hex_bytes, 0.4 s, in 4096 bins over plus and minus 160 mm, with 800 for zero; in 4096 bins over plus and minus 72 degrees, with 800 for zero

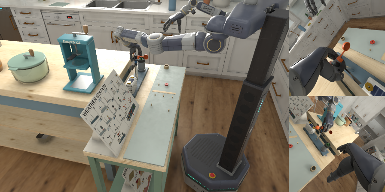R 197 587 1578, -17 99 -3, -97 -17 -20, 96, tips 15 -12 123, 21 106 124, 4 106 125, -13 107 122, -28 104 102. L -79 699 1366, 0 100 -1, -65 -1 -76, 58, tips 15 -11 124, 24 -84 126, 7 -83 125, -10 -40 66, -21 -39 60. Base. Camera 1705, -1 61 80, 100 2 0

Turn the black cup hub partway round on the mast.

8008008008008008000008008008008008008008008008008008008008008008008038017D08008067A47AE8027C98018008298008008227FB7F48008037FE7F27FA800800800
